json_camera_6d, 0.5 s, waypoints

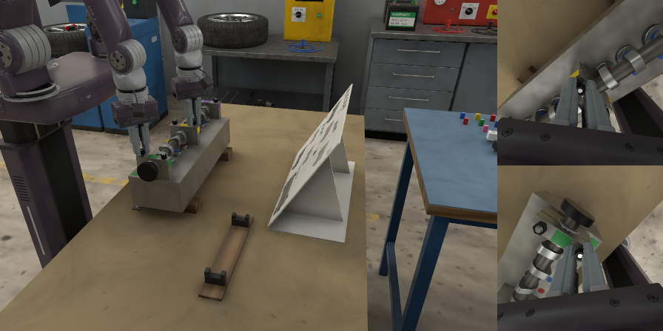R -262 -41 953, 0 87 49, -85 26 -46, 12. L -157 -130 1109, 0 87 49, -90 22 -38, 12. Base. Camera 627, 0 -87 -49
{"right": {"position": [-0.262, -0.041, 0.953], "rotation": [0.532, 0.416, -0.737, -0.847, 0.264, -0.462], "gripper": 0.012}, "left": {"position": [-0.157, -0.130, 1.109], "rotation": [0.440, 0.444, -0.781, -0.898, 0.217, -0.382], "gripper": 0.012}, "base": [0.000, 0.000, 0.000]}

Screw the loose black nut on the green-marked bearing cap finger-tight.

{"right": {"position": [-0.262, -0.041, 0.953], "rotation": [-0.297, 0.471, -0.831, -0.955, -0.144, 0.260], "gripper": 0.000}, "left": {"position": [-0.156, -0.130, 1.109], "rotation": [-0.391, 0.453, -0.801, -0.920, -0.192, 0.341], "gripper": 0.000}, "base": [0.000, 0.000, 0.000]}
